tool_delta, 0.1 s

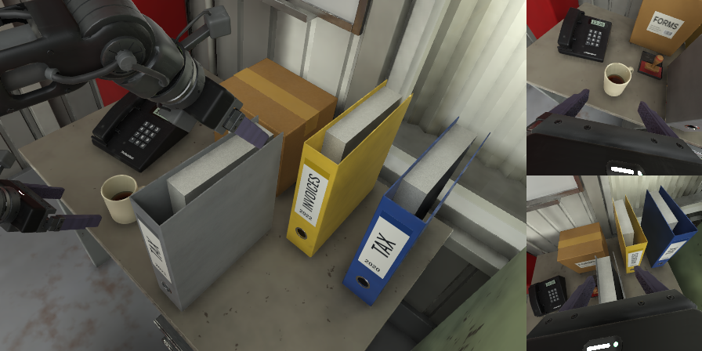R -19 389 440, 42 79 45, 73 0 -68, 86. L -351 660 470, 38 75 54, 82 0 -57, 106. Camera 1486, 4 75 65, 100 -5 0

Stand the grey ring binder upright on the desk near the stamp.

done
